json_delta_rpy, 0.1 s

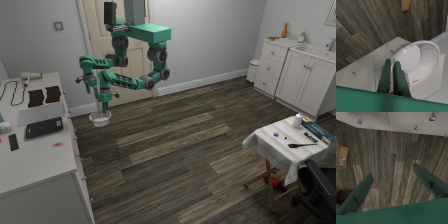R 477 37 950, 0 0 -100, 0 -100 0, 104. L 532 278 920, 27 15 -95, 83 47 31, 9. Base. Camera 1097 1396 1704, -60 -58 -55, -69 72 0

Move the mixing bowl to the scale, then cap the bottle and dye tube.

{"left": {"grip": 0.00}, "base": {"forward": 5.2, "left": -5.6, "turn_left": -0.8}}
